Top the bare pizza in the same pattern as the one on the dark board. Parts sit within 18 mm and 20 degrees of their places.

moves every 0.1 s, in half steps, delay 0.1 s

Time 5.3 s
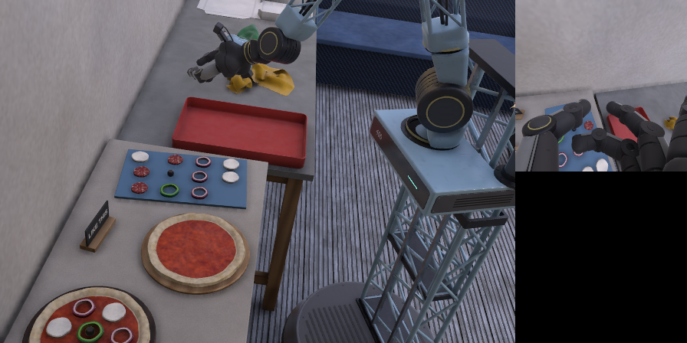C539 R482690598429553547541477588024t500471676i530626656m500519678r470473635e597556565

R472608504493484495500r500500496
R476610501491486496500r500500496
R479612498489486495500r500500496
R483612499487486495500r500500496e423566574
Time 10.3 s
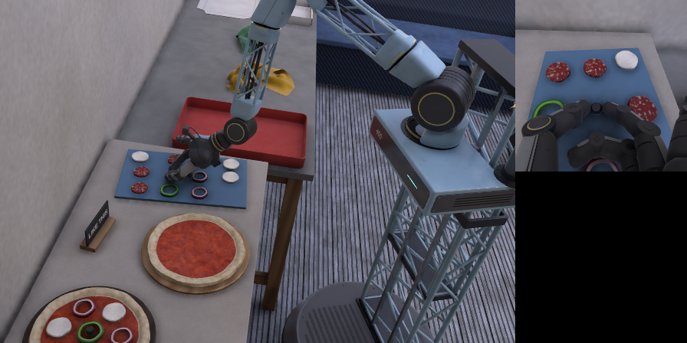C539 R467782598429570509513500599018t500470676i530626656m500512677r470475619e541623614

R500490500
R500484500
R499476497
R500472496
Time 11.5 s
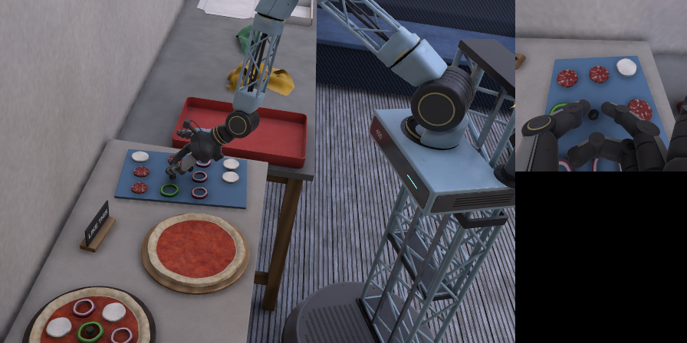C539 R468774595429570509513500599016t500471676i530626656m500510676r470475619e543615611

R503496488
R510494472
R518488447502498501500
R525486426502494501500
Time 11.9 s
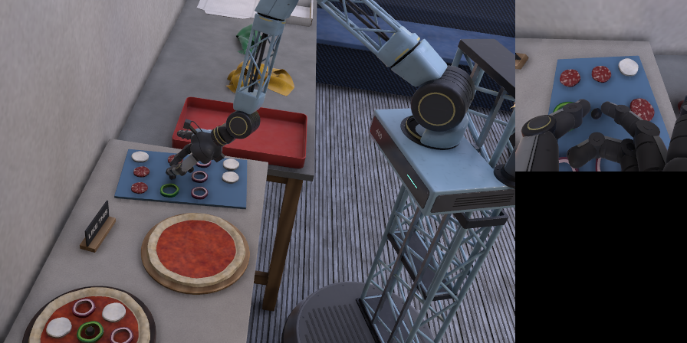C539 R469774593429570509513500599016t500471676i530626656m500510676r470475619e543615609

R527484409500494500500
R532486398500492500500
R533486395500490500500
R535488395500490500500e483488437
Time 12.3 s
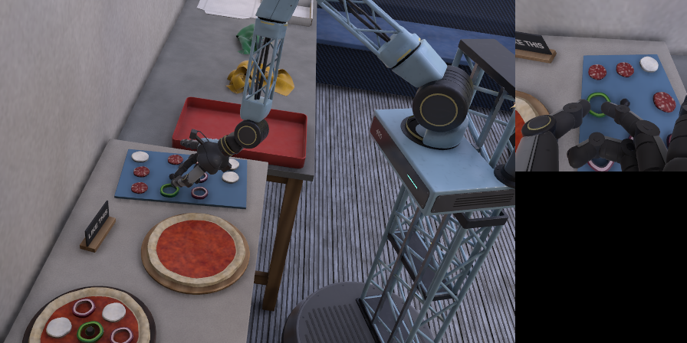C539 R474770575429570506508500600016t500471676i530626656m500510676r470475619e540612600

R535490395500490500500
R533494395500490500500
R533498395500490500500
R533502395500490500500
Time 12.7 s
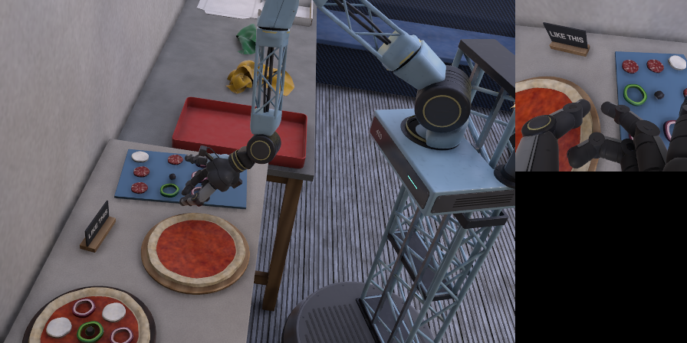C539 R482768552428570501501500600016t500471676i530626656m500510676r470475619e537610586

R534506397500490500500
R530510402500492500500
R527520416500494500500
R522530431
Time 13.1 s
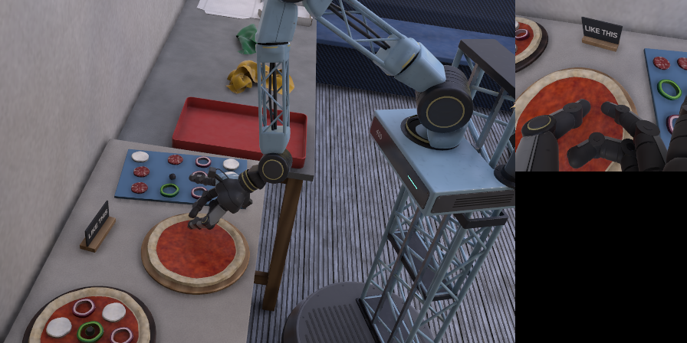C539 R489769531428570496494500600016t500471676i530626656m500510676r470475619e532613573

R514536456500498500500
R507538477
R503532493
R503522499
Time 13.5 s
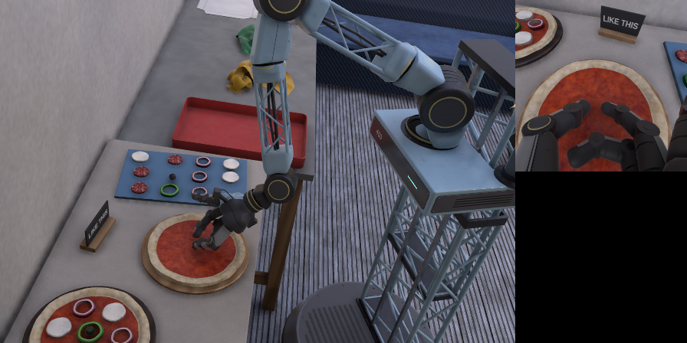C539 R493776520428570495492499600016t500471676i530626656m500510676r470475619e527621564

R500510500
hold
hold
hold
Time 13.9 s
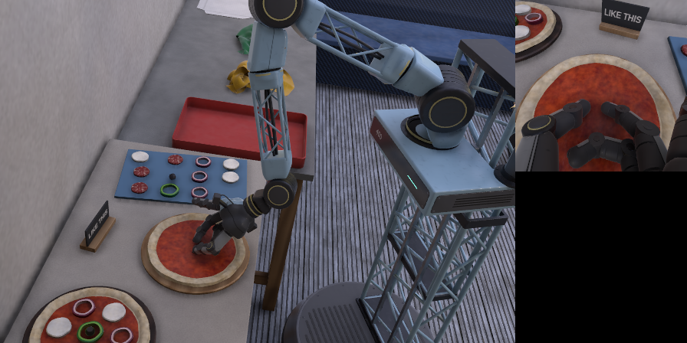C539 R493780520428570495492500600016t500471676i530626656m500510676r470475619e526624564

Rm500502500
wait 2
Rm500502500
hold
Rm500502500
Rm500502500
Rm500502500
Rm500502500
Rm500503500
hold
Rm500503501
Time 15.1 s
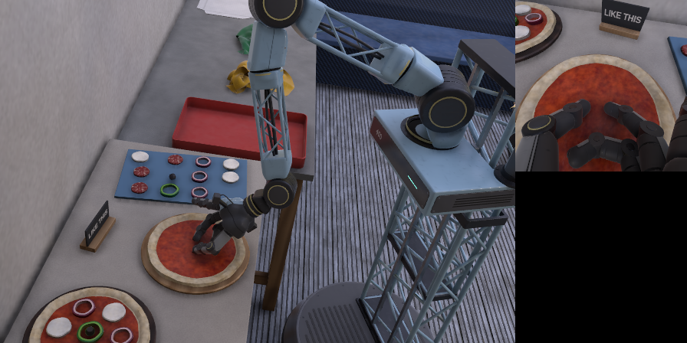C539 R493779520428570495492500600022t500471676i530626656m500516676r470475619e526624564

R500498500m500503501
R500488500m500503501
R500474506499500497500m500503500
R492458525499502493500m500503500
R482450549500506489500m500503500
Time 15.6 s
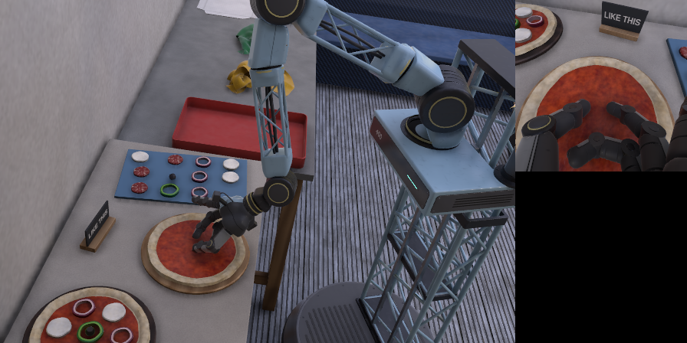C539 R493777520429570495492500600025t500471676i530626656m500519677r470475619e527621565

R473458575501506487500m500503501
R465472594501506487500m500503501
R460484605500506489500m500503501
R460492607500506489500
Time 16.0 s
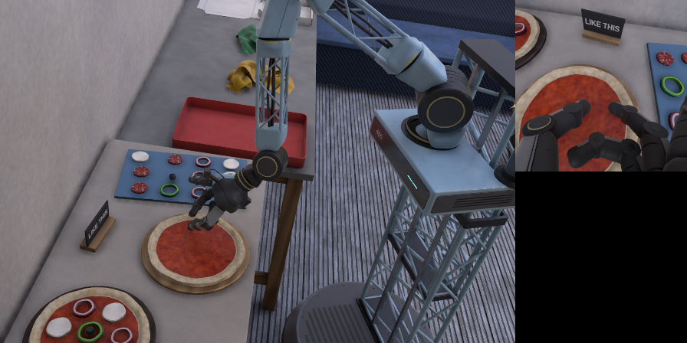C539 R487769535434575498496500600029t500471676i530626656m500522677r470475619e536607574

R462500607500504489500m500502500
R462504606499504491500m500502500
R463510604500504494500m500502500
R464514597500504494500m500502500
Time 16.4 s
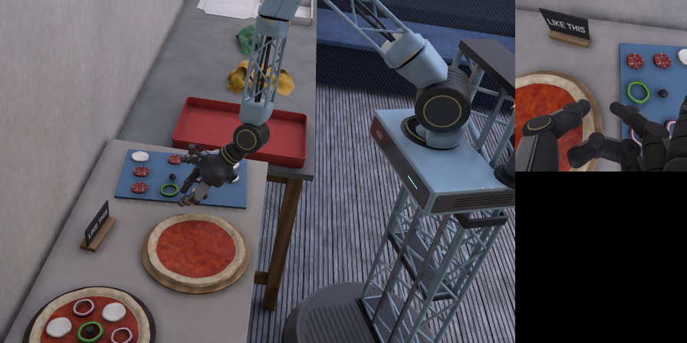C539 R479768557440580500500500600031t500471676i530626656m500525678r470475619e541604588

R471518579m500502500
R478518562500502496500m500503500
R487520540
R492518520m500503500
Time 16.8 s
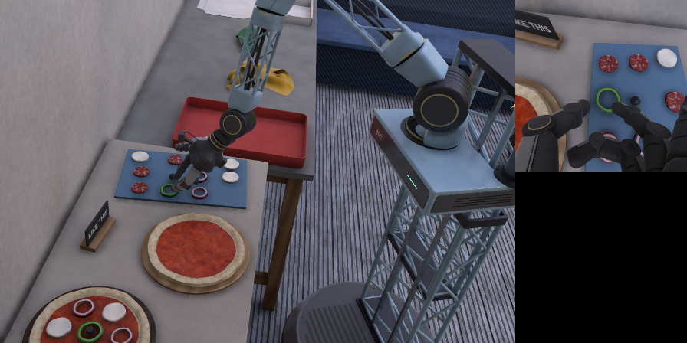C539 R472772576443582501502500600034t500471676i530626656m500528678r470475619e543607599

R498510506m500503500
Rm500503500
Rm500503500
hold
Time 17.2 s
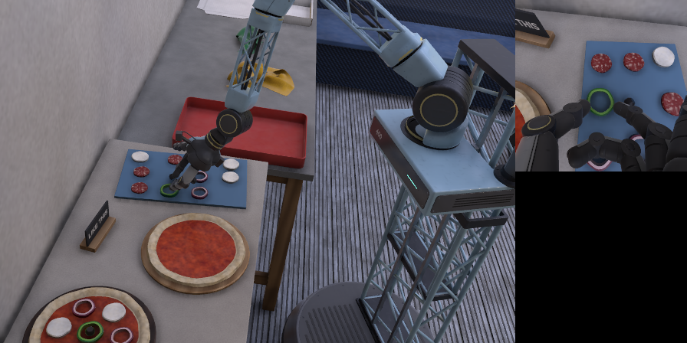C539 R471774577444583501502500600037t500471676i530626656m500531678r470475619e542608599

R500502500i500503497
R506506500
R512512498
R516520498
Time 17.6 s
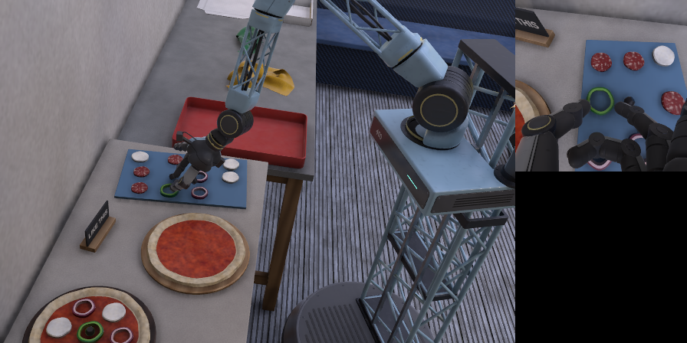C539 R472776577443582501502500600039t500471676i530628654m500533678r470475619e542609600

R516528498
R511528500
R506524500
R502516501
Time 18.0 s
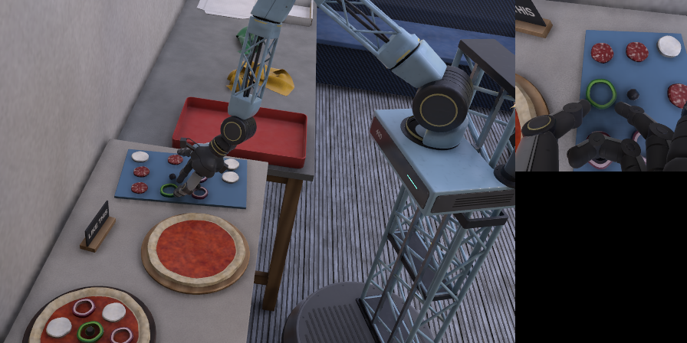C539 R475781577443582501502500600039t500471676i530628654m500533678r470475619e540613602

R500510500
hold
Rt500501501
hold
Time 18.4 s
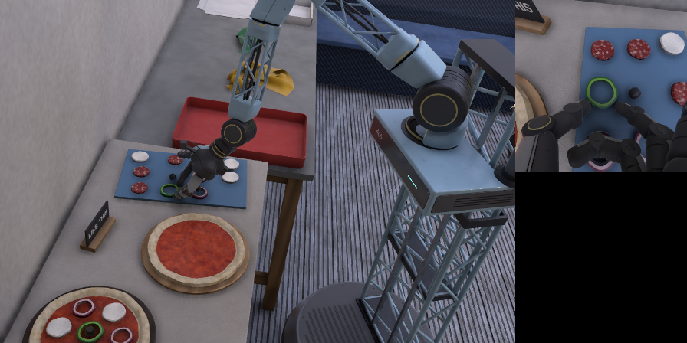C539 R475782577443582501502500600038t500471676i530628654m500533678r470475619e539615602

Rm500499500
hold
R499502502502502501500
R495492502
R487486501t500499500
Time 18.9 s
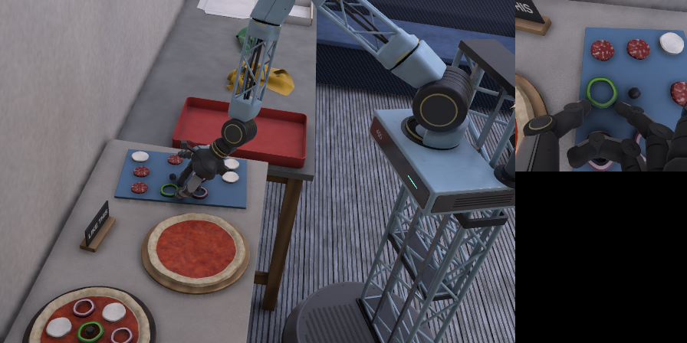C539 R475782577443582501503500600037t500472676i530628654m500532678r470475619e539615603

R472486499
R467492501m500501500
R473500502
R485502500
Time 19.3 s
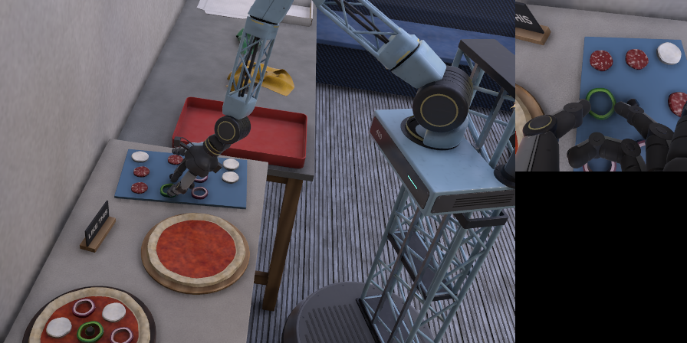C539 R469780577443582502503500600038t500471676i530628654m500532678r470475619e539614600

Rt500501500
hold
hold
R500500500m500497501
hold
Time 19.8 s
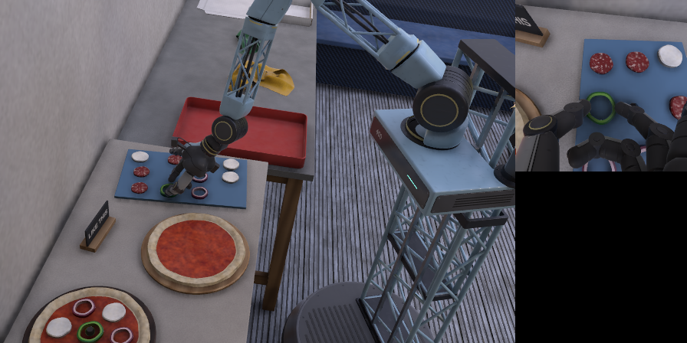C539 R468780577443582502503500600038t500471676i530628654m500533678r470475619e539614599

Rm500497501
Rm500497501
Rm500496501
Rm500496501
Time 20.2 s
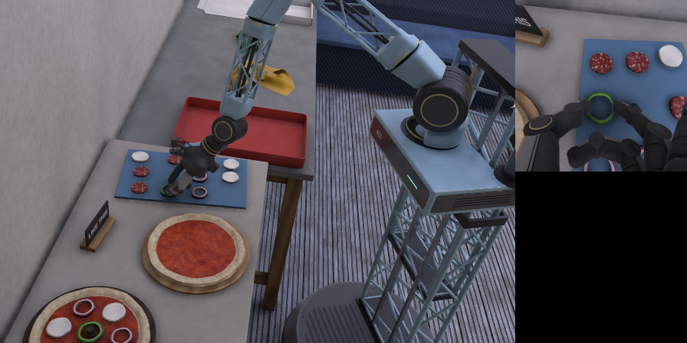C539 R468780577443582502503500600035t500472676i530628654m500529679r470475619e539614599

Rm500495500
Rm500494500
Rm500493499
Rt500500499
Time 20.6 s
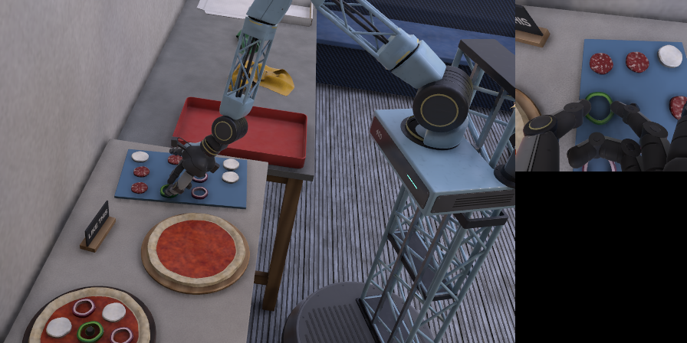C539 R468780577443582502503500600031t500471677i530628654m500525680r470475619e539614599

Rt500501498
hold
Rt500503497
Rt500504498
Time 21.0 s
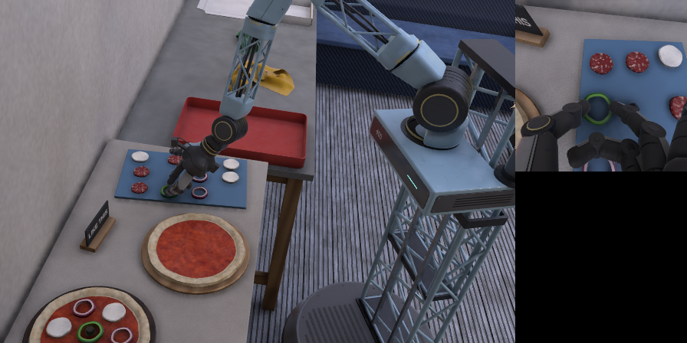C539 R468780577443582502503500600030t500470675i530628654m500523680r470475619e539614599

Rt500506499
hold
R500498500
hold
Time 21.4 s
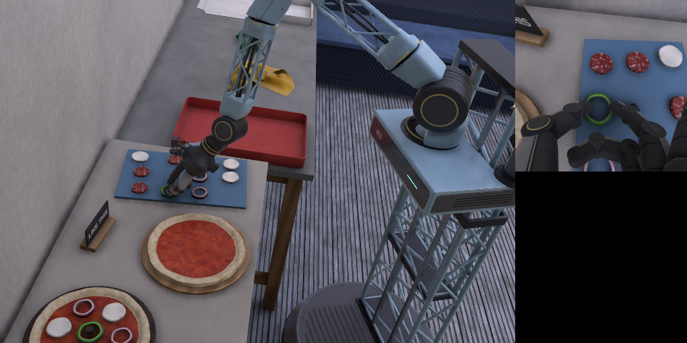C539 R468780577443582502503500600029t500471675i530628654m500524680r470475619e539614599

hold
Rt500497502
R500498500t500494503m500497499
Rt500493503m500497499
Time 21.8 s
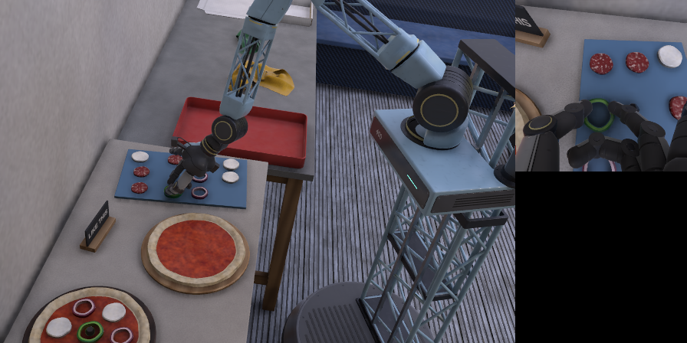C539 R468780577443582502503500600025t500473676i530628654m500521679r470475619e539614599

Rt500498501
R500498500t500501499
R500496500
R500494500t500502499
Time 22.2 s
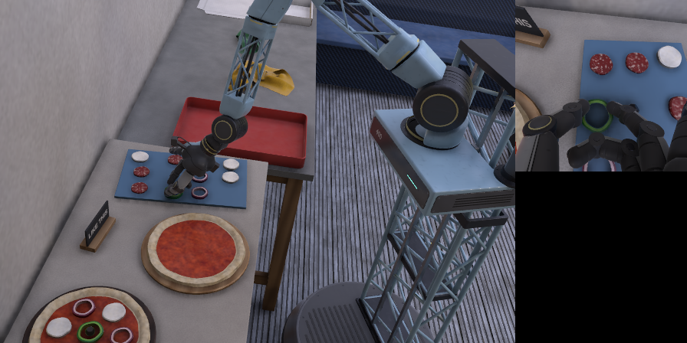C539 R468779577443582502503500600026t500470677i530628654m500519679r470475619e539614599

R500490500
R501484498
R503476497
R502472494
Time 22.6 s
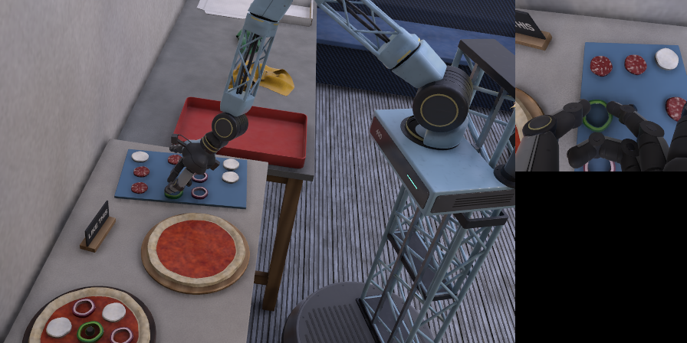C539 R468777577443582502503500600025t500471676i530628654m500519679r470475619e540612599

R503474488
R505482487
hold
R501498498
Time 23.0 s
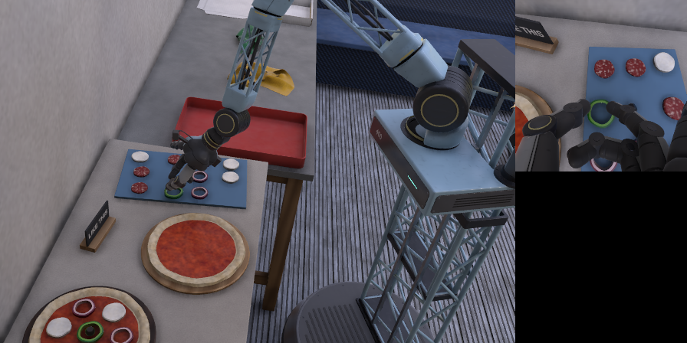C539 R469772575443582502503500600025t500471676i530628654m500519679r470475619e542607596

hold
hold
hold
Rm500502500
Rm500503500
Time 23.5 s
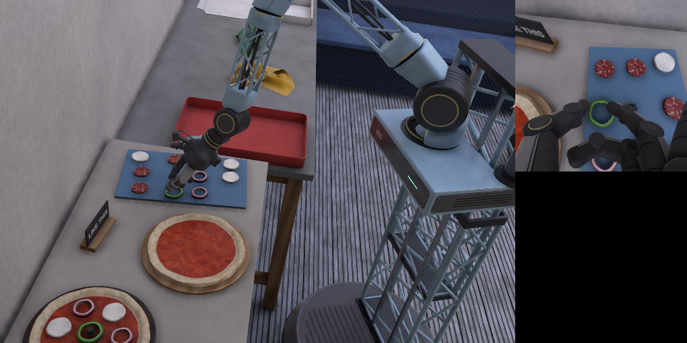C539 R469772575443582502503500600025t500471676i530628654m500519679r470475619e542607596

Rm500503500
Rm500503499
Rm500503499
Rm500503499
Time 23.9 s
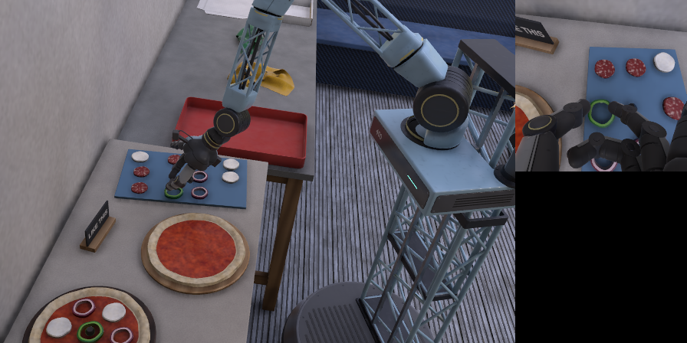C539 R469772575443582502503500600028t500471676i530628654m500522678r470475619e542607596

Rm500505500
Rm500505500
Rm500505501
Rm500506501
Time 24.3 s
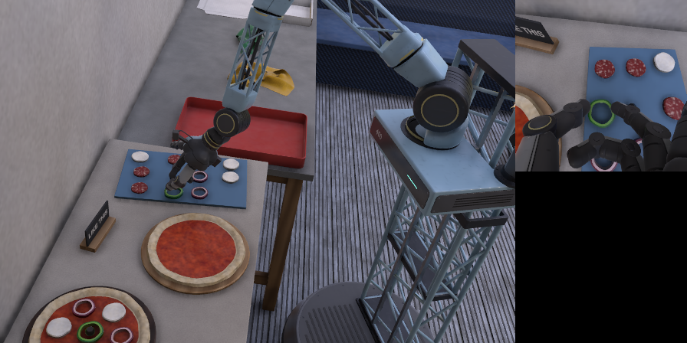C539 R469772575443582502503500600034t500471676i530628654m500528678r470475619e542607596

Rm500505500
hold
hold
R506504500
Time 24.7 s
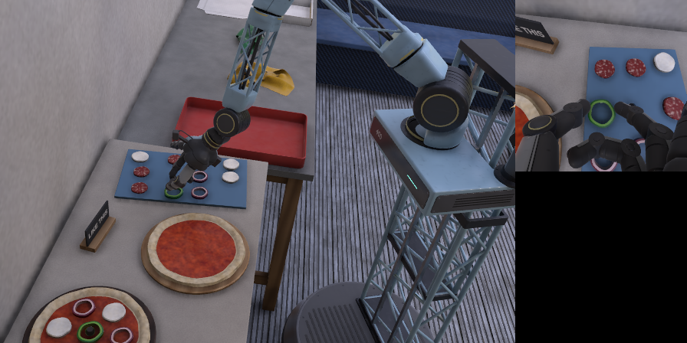C539 R469772575443582502503500600038t500471676i530628654m500532678r470475619e542607596

R512508503
R514510504
R509510504
R506508502
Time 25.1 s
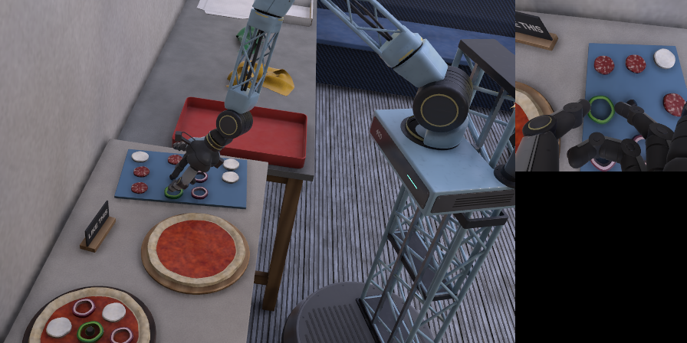C539 R471774575443582502503500600039t500471676i530628654m500532678r470475619e542608597

hold
hold
hold
R500508500
R499516502499498497500
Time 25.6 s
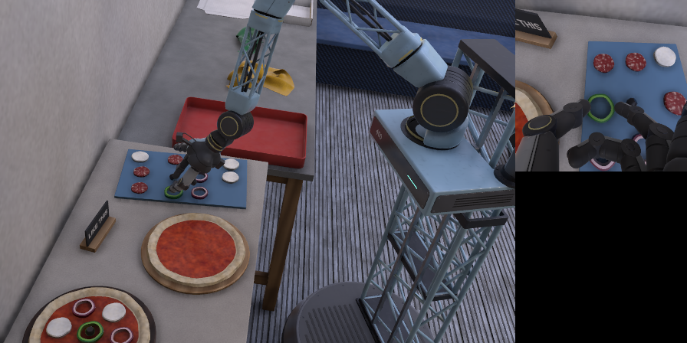C539 R471775576443582502503500600039t500471676i530628654m500532678r470475619e541609598

R499522502
R499520502500500500500
R501516498
R501510498
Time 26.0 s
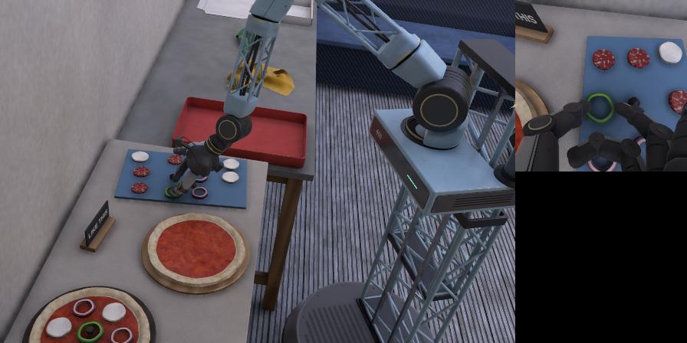C539 R471779576444583501502500600039t500471676i530628654m500532678r470475619e540612599

R501506498
hold
R500500500
hold
Rm500496501
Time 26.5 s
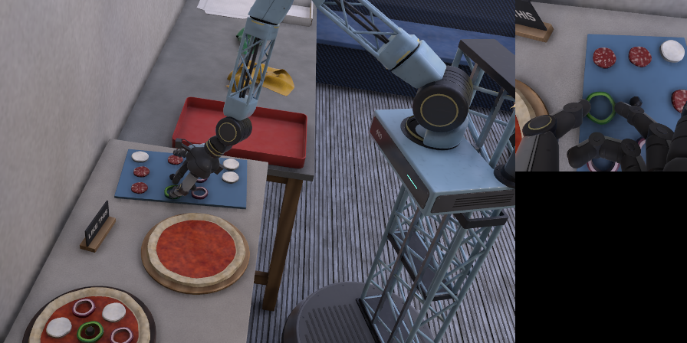C539 R471780576444583502502500600039t500471676i530628654m500532678r470475619e539614600

Rm500497501
Rm500497501
Rm500497501
Rm500496501
Rm500496501
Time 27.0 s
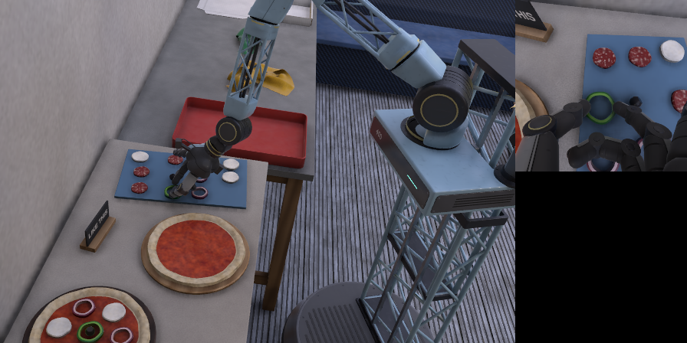C539 R471780576444583502502500600035t500471676i530628654m500529679r470475619e539614600

Rm500495500
Rm500494499
Rm500494499
Rt500502499m500493498
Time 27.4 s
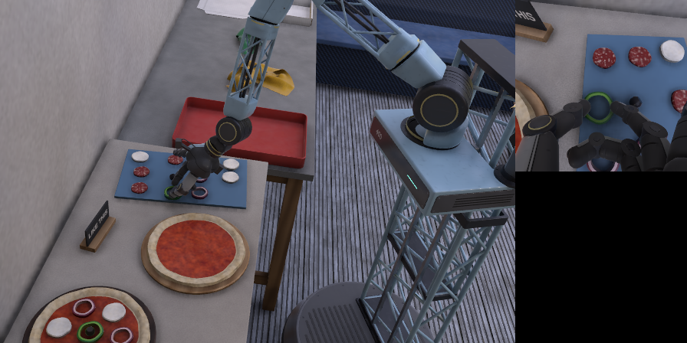C539 R471780576444583502502500600031t500470676i530628654m500525680r470475619e539614600

hold
Rt500505498
Rt500506497
Rt500508497
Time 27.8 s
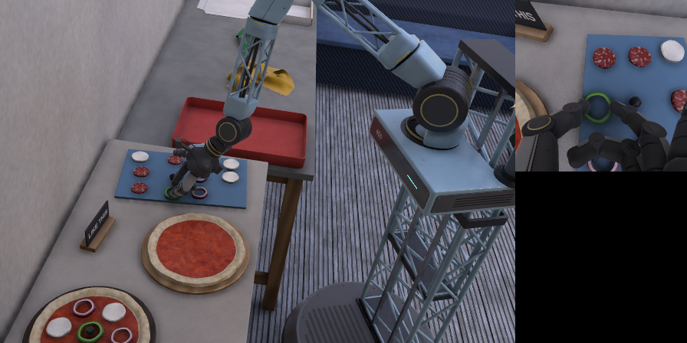C539 R471780576444583502502500600031t500470676i530628654m500523680r470475619e539614600

Rt500508497
hold
hold
R500498500
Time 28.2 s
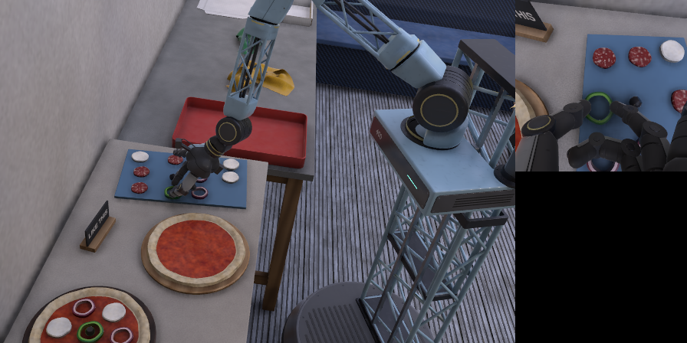C539 R471780576444583502502500600030t500472675i530628654m500525680r470475619e539614600

hold
hold
hold
R500498500
hold
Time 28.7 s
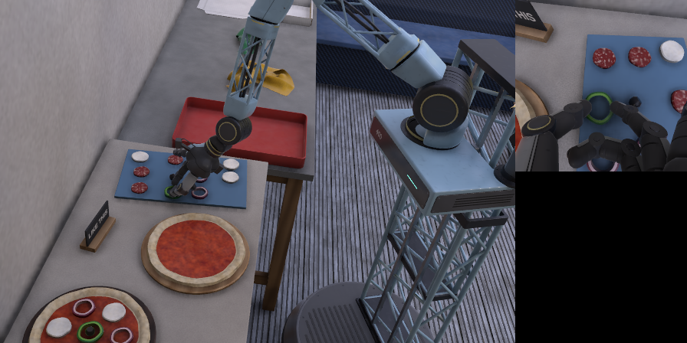C539 R471780576444583502502500600029t500472675i530628654m500525680r470475619e539613600

hold
R500498500
R500496500
R500494500
R501490498
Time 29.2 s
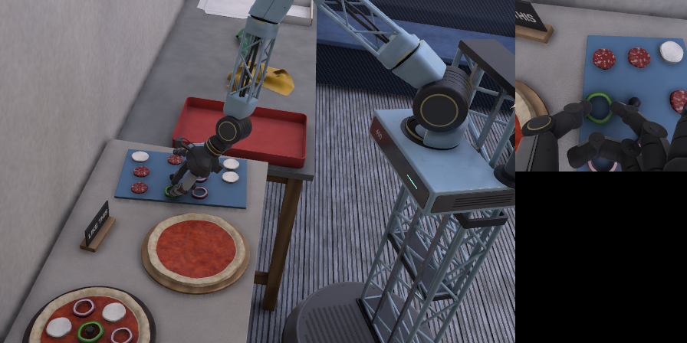C539 R471779576444583502502500600029t500472675i530628654m500525680r470475619e539613599

R501484498
R501476498
R502472496
R505476489
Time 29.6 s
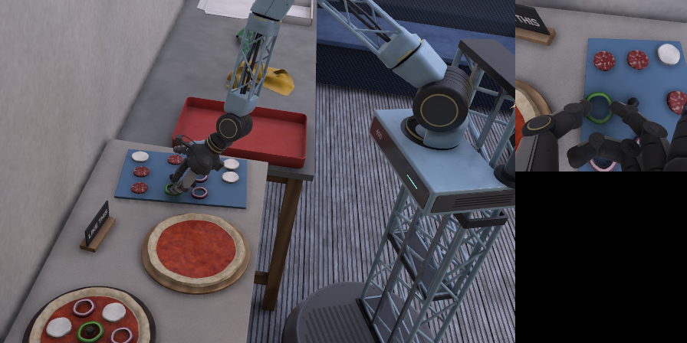C539 R471776576443582502502500600029t500472675i530628654m500525680r470475619e541610599

R505482487
R502490490
hold
R500500500
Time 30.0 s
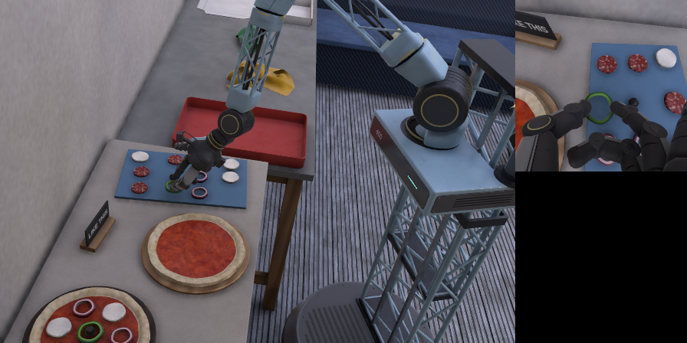C539 R472772573443582502502500600029t500472675i530628654m500525680r470475619e542606596

hold
R502498496
R506494485
R511490468
R521484444
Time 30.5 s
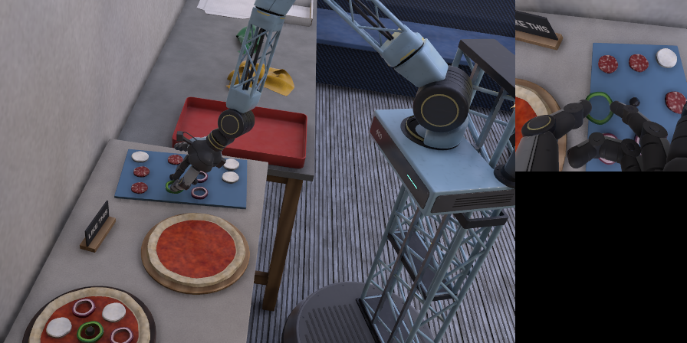C539 R473771572444583501502500600029t500472675i530628654m500525680r470475619e542606595

R529482421
R534480404500498500500
R537484396
R538486393
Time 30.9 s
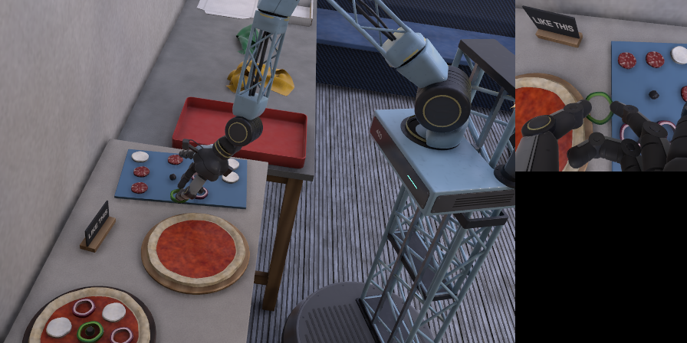C539 R478768557443582501502500600029t500472675i530628654m500525680r470475619e542601585

R539492391
R538500394
R536510403500498500500
R531520415e482520430
